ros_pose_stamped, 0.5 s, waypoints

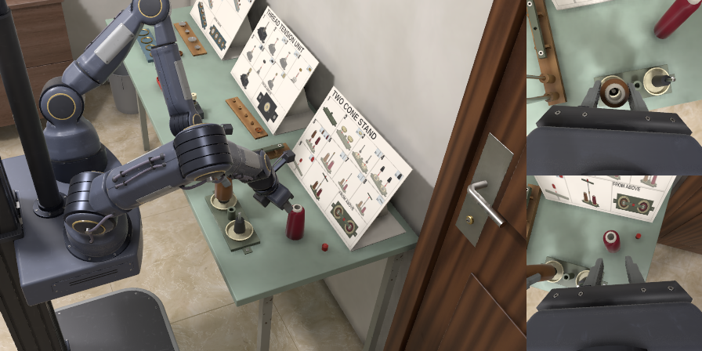R 533 -176 182, 47 17 -87, 34 -94 0, 40. L 451 37 122, 45 -12 -89, -26 -97 0, 47. Base. Camera 15 -1174 1302, 31 67 -67, 92 -39 4
right_pose: {position: {x: 0.5332, y: -0.1764, z: 0.1817}, orientation: {x: -0.952, y: -0.169, z: -0.253, w: 0.044}}
right_gripper: {position: 0.0396}
left_pose: {position: {x: 0.4514, y: 0.0370, z: 0.1222}, orientation: {x: 0.963, y: -0.126, z: 0.237, w: 0.032}}
left_gripper: {position: 0.0466}
base: {forward: 0.0000, left: 0.0000, turn_left: 0.000}

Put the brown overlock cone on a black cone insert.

right_pose: {position: {x: 0.5333, y: -0.1765, z: 0.1815}, orientation: {x: -0.952, y: -0.169, z: -0.253, w: 0.043}}
left_pose: {position: {x: 0.4515, y: 0.0374, z: 0.0956}, orientation: {x: 0.963, y: -0.126, z: 0.238, w: 0.032}}
left_gripper: {position: 0.0368}
base: {forward: 0.0001, left: -0.0002, turn_left: 0.000}
